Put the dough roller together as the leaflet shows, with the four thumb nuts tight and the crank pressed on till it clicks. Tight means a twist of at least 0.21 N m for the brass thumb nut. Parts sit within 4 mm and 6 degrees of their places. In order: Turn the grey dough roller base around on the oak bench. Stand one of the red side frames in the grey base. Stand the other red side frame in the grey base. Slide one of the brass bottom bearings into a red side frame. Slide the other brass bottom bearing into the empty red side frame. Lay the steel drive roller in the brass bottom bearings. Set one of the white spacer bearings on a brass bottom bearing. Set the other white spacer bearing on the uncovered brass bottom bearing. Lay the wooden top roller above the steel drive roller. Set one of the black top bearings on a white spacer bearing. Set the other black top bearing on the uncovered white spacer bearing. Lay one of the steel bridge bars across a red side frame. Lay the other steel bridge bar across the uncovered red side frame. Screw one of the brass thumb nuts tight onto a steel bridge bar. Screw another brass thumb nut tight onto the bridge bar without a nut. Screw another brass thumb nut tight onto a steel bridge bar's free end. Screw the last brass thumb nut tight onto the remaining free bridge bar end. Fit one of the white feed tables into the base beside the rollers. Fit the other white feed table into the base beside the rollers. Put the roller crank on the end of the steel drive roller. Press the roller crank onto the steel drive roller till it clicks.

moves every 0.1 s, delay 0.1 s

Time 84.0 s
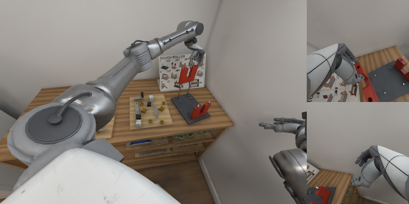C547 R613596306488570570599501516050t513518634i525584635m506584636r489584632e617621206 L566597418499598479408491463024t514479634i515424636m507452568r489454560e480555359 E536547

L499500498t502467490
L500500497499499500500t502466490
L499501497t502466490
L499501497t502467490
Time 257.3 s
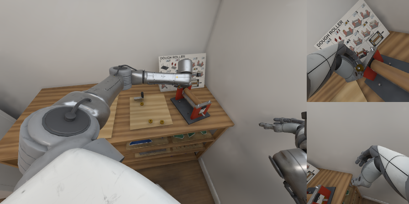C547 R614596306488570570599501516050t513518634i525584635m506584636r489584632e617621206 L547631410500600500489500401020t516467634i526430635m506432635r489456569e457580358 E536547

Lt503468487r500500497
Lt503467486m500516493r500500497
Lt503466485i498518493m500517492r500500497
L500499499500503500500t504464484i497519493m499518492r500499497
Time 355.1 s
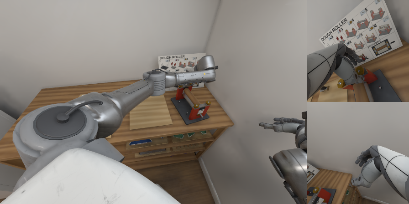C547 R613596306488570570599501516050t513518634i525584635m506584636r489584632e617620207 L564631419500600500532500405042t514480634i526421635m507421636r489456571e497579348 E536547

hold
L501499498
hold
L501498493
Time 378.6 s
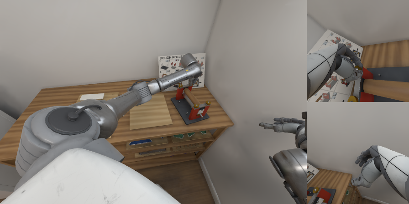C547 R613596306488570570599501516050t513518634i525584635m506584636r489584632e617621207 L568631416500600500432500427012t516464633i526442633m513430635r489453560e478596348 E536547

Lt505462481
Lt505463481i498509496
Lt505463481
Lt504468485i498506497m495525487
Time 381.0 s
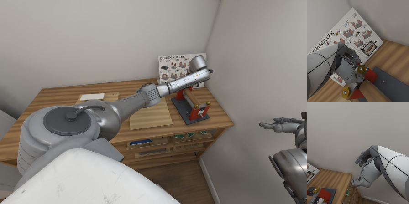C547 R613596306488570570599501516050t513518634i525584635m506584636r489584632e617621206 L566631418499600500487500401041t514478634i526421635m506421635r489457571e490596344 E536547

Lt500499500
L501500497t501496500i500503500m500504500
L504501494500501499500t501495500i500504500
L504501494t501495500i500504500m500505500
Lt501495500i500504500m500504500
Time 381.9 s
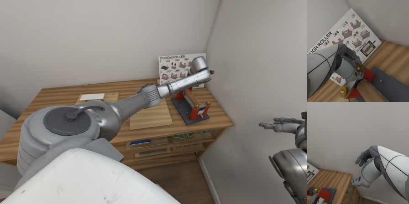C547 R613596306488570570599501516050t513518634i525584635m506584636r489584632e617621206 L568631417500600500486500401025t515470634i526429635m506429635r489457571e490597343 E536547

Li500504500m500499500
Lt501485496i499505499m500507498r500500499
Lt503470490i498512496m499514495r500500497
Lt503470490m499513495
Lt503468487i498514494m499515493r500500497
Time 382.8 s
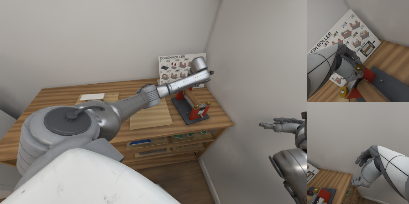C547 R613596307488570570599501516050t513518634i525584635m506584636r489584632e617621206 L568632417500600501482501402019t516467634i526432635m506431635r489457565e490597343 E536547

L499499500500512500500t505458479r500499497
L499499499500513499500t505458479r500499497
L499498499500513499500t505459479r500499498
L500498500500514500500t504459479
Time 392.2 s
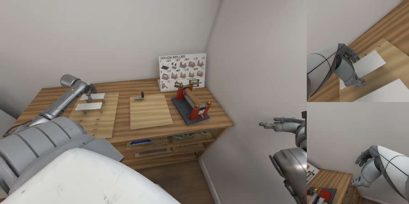C547 R614596307488571570599501516050t513518634i525584635m506584636r489584632e618621207 L381650400501600497510497401069t512492634i525406635m506406635r488406631e375604288 E536547

Li500505500m500505500r500505500
Lt501496500i500505500m500505500r500505500
Lt501496500i500505500m500505500r500505500
Lt501496500i500505500m500505500r500505500
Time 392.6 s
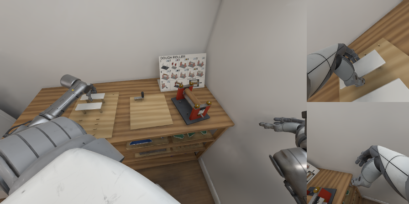C547 R614596307488571570599501516050t513518634i525584635m506584636r489584632e618621207 L381651400501600497510497401058t512487634i525413635m506413635r488412631e375604288 E536547

Lt500501500i500501500m500505500r500505500
Lt500496500i500502500m500501500r500505500
Lt501487498i500506499m500502499r500501500
Lt502477497i499510499m500503499r500502499
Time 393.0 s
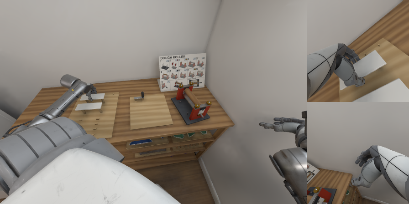C547 R614596307488571570599501516050t513518634i525584635m506584636r489584632e618621207 L381651400501600497510497401054t512487634i525416635m506415635r488416632e375604288 E536547

Lt502477497i499511499m500505499r500503499
Lt502477496i499514498m500508498
Lt501478497
L500497499t501478497m500508499
L500494499t501477496
L500489499t501477496i499513498m500507499
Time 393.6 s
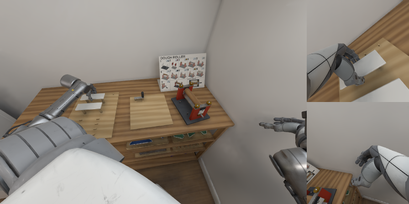C547 R614596307488571570599501516050t513518634i525584635m506584636r489584632e618621207 L381651400501600497510497401053t513485634i525416635m506416635r488416631e375604288 E536547

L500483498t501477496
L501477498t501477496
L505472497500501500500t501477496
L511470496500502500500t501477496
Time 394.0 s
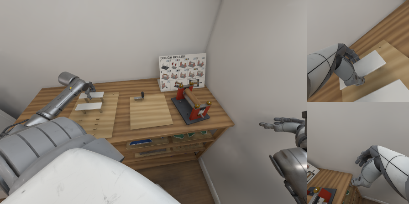C547 R614596307488571570599501516050t513518634i525584635m506584636r489584632e618621207 L381645399501600497510497401053t513485634i525416635m506416635r488416631e373602288 E536547

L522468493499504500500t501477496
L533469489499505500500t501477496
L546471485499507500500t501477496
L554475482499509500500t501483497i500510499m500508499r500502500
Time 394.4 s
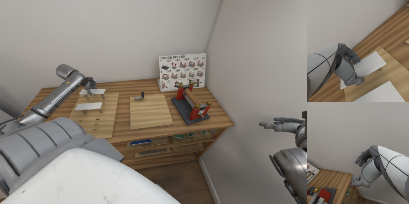C547 R614596307488571570599501516050t513518634i525584635m506584636r489584632e618621207 L391632397500600496505496400028t516469632i524427634m506421634r488418631e371597289 E536547

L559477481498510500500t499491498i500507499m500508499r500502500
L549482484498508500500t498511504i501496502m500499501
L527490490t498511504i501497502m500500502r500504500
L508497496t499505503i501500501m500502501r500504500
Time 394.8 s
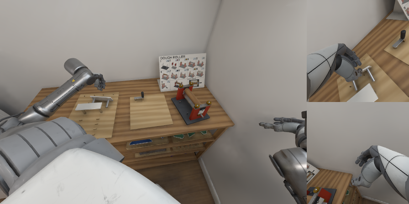C547 R614596307488571570599501516050t513518634i525584635m506584636r489584632e618621207 L410624391499600495494495400015t517462631i524432634m506427634r489420631e371596292 E536547

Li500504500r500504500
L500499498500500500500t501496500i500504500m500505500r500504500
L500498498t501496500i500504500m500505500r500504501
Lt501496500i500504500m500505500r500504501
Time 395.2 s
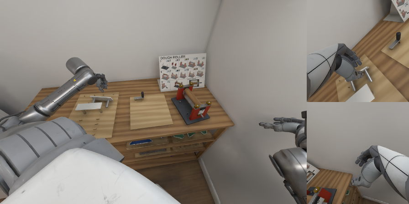C547 R614596307488571570599501516050t513518634i525584635m506584636r489584632e618621207 L413624390499600494493494400019t516467634i525433635m506430635r489426631e371595292 E536547

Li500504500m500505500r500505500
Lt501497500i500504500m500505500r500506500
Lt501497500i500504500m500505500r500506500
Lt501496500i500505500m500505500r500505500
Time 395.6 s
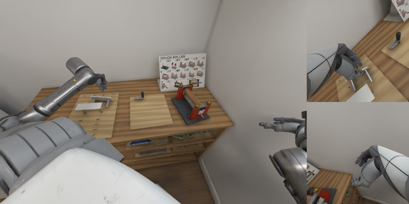C547 R614596307488571570599501516050t513518634i525584635m506584636r489584632e618621207 L412623390499600494493494400009t516462634i525438635m506436635r489432631e371595292 E536547

Li500505500m500505500r500506500
Lt500501500i500501500m500499500r500502500
L491500494501498500500t499506500i500492500m500493500r500497500
L477502487501496500500t499509500i500488500m500489500r500492500
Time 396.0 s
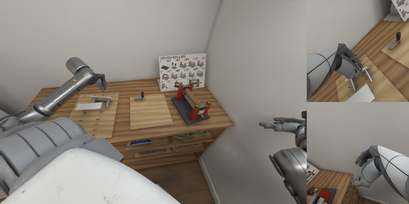C547 R614596307488571570599501516050t513518634i525584635m506584636r489584632e618621207 L412623390499600494493494400001t517459634i525443635m506441635r489438632e371595292 E536547

L463507479501494500500t498510500i500487500m500489500r500490500
L455512474501493499500t498510500i500489500m500489500r500489500
L454519474501492499500t498511500i500489500m500489500r500489500
L457524476501492500500t498511500i500489500m500489500r500489500
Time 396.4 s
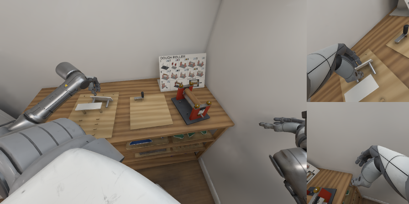C547 R614596307488570570599501516050t513518634i525584635m506584636r489584632e618621207 L399627383500600495500495400027t515471634i525428635m506427635r489427632e368598280 E536547

L465526481501494501500t498511500i500489500m500490500r500490500
L474526486500496501500t498511500i500490500m500490500r500490500
L485518491500498500500t498511500i500490500m500490500r500490500
Li500493500
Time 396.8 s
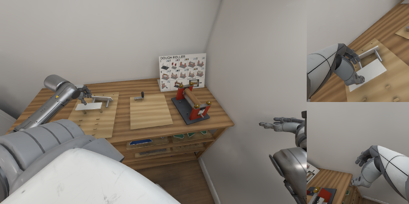C547 R614596307488570570599501516050t513518634i525584635m506584636r489584632e618621207 L385637376501600496509496400055t513485634i525414635m506414635r489413632e369602267 E536547

L500500498m500496500
hold
L501499499r500499500
L501504499
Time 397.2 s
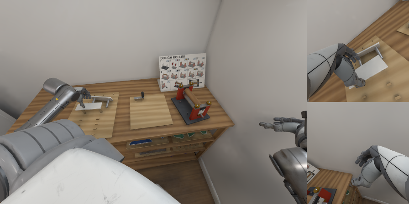C547 R614596307488571570599501516050t513518634i525584635m506584636r489584632e618621207 L383639375501600496510496401069t512492634i525407635m506407635r488407632e370603265 E536547

L501512499500499501500
L501518499
L501519499
L500517499
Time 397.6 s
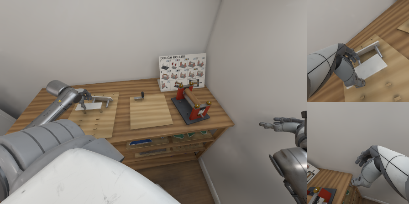C547 R614596307488571570599501516050t513518634i525584635m506584636r489584632e618621207 L383644375500600496511496401069t512492634i525407635m506406635r488406632e371605265 E536547

L500513499
L500508498
L501503498
hold
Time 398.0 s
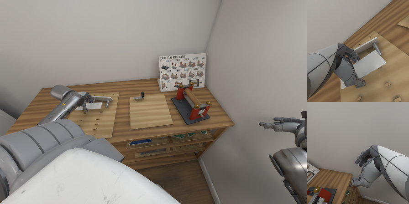C547 R614596307488571570599501516050t513518634i525584635m506584636r489584632e618621207 L383650375500600496511496401069t512492634i525407635m506406635r488406632e373608265 E536547

hold
L500499499t500501500i500501500m500501500
L500500499t500497500i500504500m500504500r500504500
Li500505500m500505500
Lt501497500i500505500m500505500r500505500
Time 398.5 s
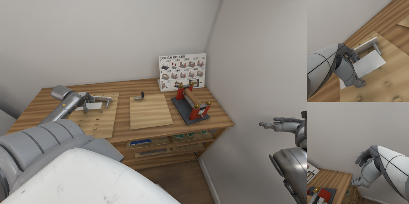C547 R614596307488571570599501516050t513518634i525584635m506584636r489584632e618621207 L383651375500600496511496401068t512492634i525408635m506408635r488407632e373608265 E536547

Lt501497500i500505500m500505500r500505500
Lt501497500i500505500m500505500r500505500
Lt501496500i500505500m500505500r500505500
Lt501496500i500505500m500505500r500505500
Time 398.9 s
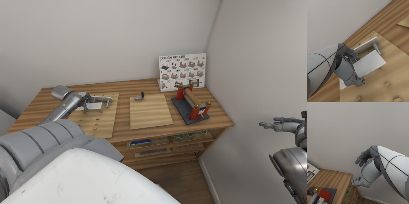C547 R614596307488571570599501516050t513518634i525584635m506584636r489584632e618621207 L383651375500600496511496401056t512488634i525415635m506415635r489414632e373608265 E536547

Li499502500m500501500r500506500
Lt501487499i499505499m500502499r500502499
Lt501479497i499510498m500504498r500503499
Lt501477496i499511498m500506498
Lt501477496i499513498m500508499
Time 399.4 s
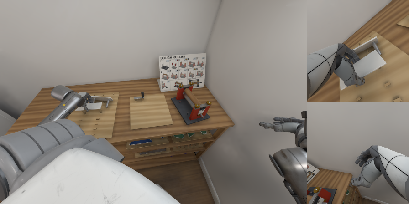C547 R614596307488571570599501516050t513518634i525584635m506584636r489584632e618621207 L384651375500600496510496401053t513486634i525417635m506416635r488417631e373608265 E536547

Lt501477496
L500496499t501477497
L500494499t501477496
L500492498t501477496
L500490498t501477496
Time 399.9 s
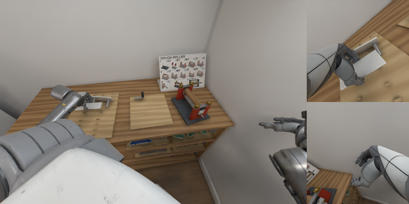C547 R614596307488571570599501516050t513518634i525584635m506584636r489584632e618621207 L383649375500600496510496401053t513486634i525417635m507417635r488417631e373608265 E536547

L500489499t501477496
L500488499t501477496
L500488499t501477496
L501488498t501477496
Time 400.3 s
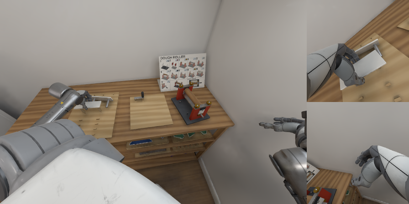C547 R614596307488571570599501516050t513518634i525584635m506584636r489584632e618621207 L383646375500600496511496401053t513486634i525417635m507417635r488417631e372607265 E536547

L501489498t501477496
L500490498t501477496
L500493499t501477496
Lt501477496
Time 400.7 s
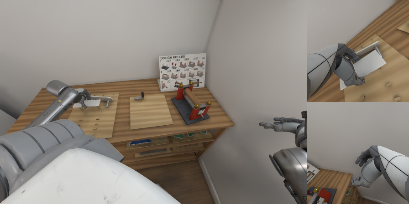C547 R614596307488571570599501516050t513518634i525584635m506584636r489584632e618621207 L383642375500600496511496401053t513486634i525417635m507417635r488417631e371605265 E536547

Lt500477496
Lt500477496
Lt500477496
L501495498t500477496
L502491498t500477496
L507486499500501500500t500477496i500513498
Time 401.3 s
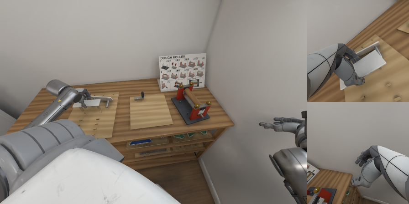C547 R614596307488571570599501516050t513518634i525584635m506584636r489584632e618621207 L384642375500600496511496401053t513486634i525417635m507417635r488417631e371604266 E536547

L514480500500503500500t500477496
L524474502500504500500t500477496
L533470502499505500500t500477496
L543467503499507500500t500477496
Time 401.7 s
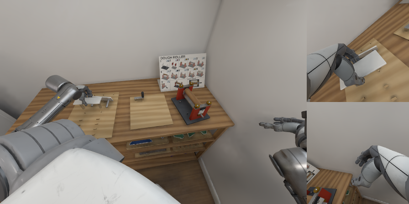C547 R614596307488571570599501516050t513518634i525584635m506584636r489584632e618621207 L389635376500600496507496400053t513486634i526417635m507417635r489417631e369602268 E536547

L550465503499509500500t500477496
L556464504498510500500t500477496
L558464504498510500500t500477496
L559465504498510500500t500477496
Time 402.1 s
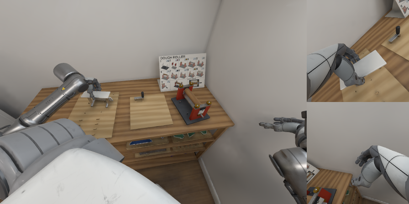C547 R614596307488571570599501516050t513518634i525584635m506584636r489584632e618621207 L411620378499600494494494400053t513486634i526417635m507417635r489417631e368595285 E536547

L560466504498510499500t500477496
L561468504498511499500t500477496
L562470505498512500500t500477496
L563473505498512500500t500477496
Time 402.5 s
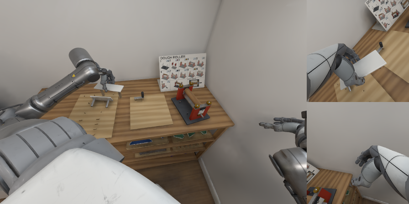C547 R614596307488571570599501516050t513518634i525584635m506584636r489584632e618621207 L433609380498600492482492402053t513486634i526417635m507417635r489417631e371588300 E536547

L564476505498513499500t500477496
L566479505498514499500t500477496
L566482505498515500500t500477496
L567483505498515500500t500477496
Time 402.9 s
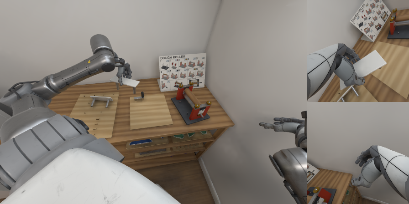C547 R614596307488571570599501516050t513518634i525584635m506584636r489584632e618621207 L458600382495599489464488407053t513486634i526417635m507417635r489417631e379576321 E536547

L568484505498515499500t500477496e550496548
L568484505498515499500t500477496
L568485505499515500500t500477496
L569484504499515500500t500477496
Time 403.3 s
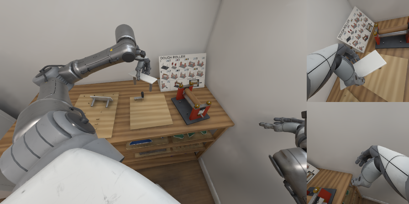C547 R614596307488571570599501516050t513518634i525584635m506584636r489584632e618620207 L485594385491599487446485417053t513486634i526417635m507417635r489417631e398572341 E536547

L569485504499515500500t500477496
L569487504499515500500t500477496
L568491504499515501500t500477496
L567497504499514501500t500477496
